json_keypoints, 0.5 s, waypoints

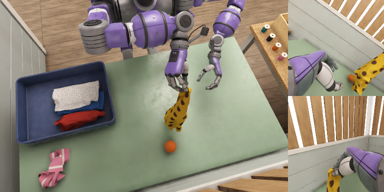R 534 31 414, 63 23 -74, 57 -78 25, 0, tips 14 42 126, 21 50 125, 2 48 126, -12 47 122. L 441 215 171, 42 -82 -38, -89 -46 -1, 41, tips 15 -19 124, 21 -75 126, 4 -75 125, -13 -75 122. Base. Camera 766 -184 1040, -36 10 -93, 25 97 1
{"right": {"points": [457.9, 3.8, 502.5, 528.1, 38.8, 411.2, 539.6, 23.2, 416.2], "thumb": [13.6, 42.1, 125.5], "index": [21.1, 49.5, 125.4], "middle": [2.3, 48.0, 125.6], "ring": [-12.4, 46.9, 121.8]}, "left": {"points": [389.9, 313.4, 216.6, 413.8, 200.8, 171.1, 467.9, 228.5, 171.4], "thumb": [14.6, -18.8, 124.5], "index": [20.7, -74.6, 125.7], "middle": [3.6, -74.7, 125.0], "ring": [-12.7, -74.6, 121.7]}, "base": [0.0, 0.0, 0.000]}

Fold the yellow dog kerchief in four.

{"right": {"points": [457.8, 3.9, 502.5, 528.1, 38.9, 411.3, 539.5, 23.2, 416.3], "thumb": [18.0, 72.8, 112.1], "index": [18.8, 32.0, 117.2], "middle": [4.5, 40.4, 120.7]}, "left": {"points": [390.1, 313.2, 216.7, 414.1, 200.6, 171.3, 468.0, 228.3, 171.6], "thumb": [14.7, -18.8, 124.5], "index": [20.7, -74.7, 125.7], "ring": [-12.7, -74.7, 121.8]}, "base": [0.1, -0.1, 0.000]}
